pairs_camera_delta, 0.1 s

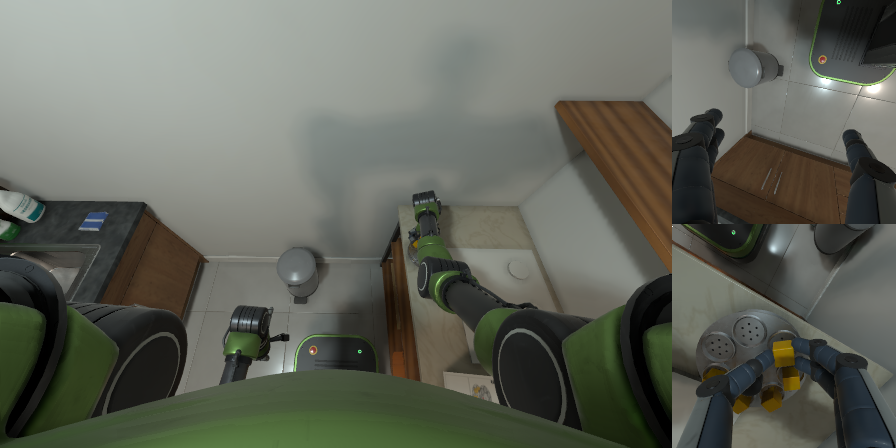R 345 80 1016, -3 47 88, -57 -74 37, 17, tips 0 -17 145, 12 17 147, -12 17 146. L -228 362 794, -8 23 97, 4 97 -23, 126, tips 0 75 145, 12 -74 147, -12 -74 147. Base. Camera 1821, 0 -50 -87

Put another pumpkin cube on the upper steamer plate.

R: position x=+0 y=+5 z=+8 rotation rx=+0.2 ry=-0.1 rz=+0.0 grip=-15 thumb thumb_x=+0 thumb_y=+10 thumb_z=-4 index index_x=+0 index_y=-9 index_z=-4 middle middle_x=+0 middle_y=-8 middle_z=-3 | L: position x=+0 y=+0 z=+0 index index_x=+0 index_y=+0 index_z=+0 middle middle_x=+0 middle_y=+0 middle_z=+0 | base forward=+0 left=+0 turn_left=+0.0
